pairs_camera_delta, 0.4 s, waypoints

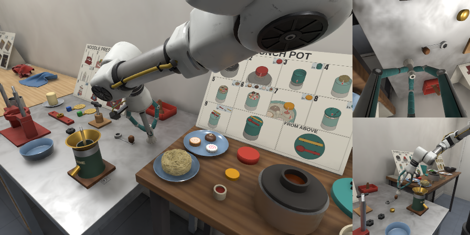R -94 42 714, 11 59 80, -31 -75 59, 17, tips 0 -16 199, 13 6 199, -13 7 199. Camera 441, 0 -88 -47

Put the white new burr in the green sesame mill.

position x=-20 y=-34 z=-39 rotation rx=-4.4 ry=-11.9 rz=-8.6 grip=-15 thumb thumb_x=+0 thumb_y=+13 thumb_z=-4 index index_x=-18 index_y=-9 index_z=-7 middle middle_x=+18 middle_y=-11 middle_z=-7
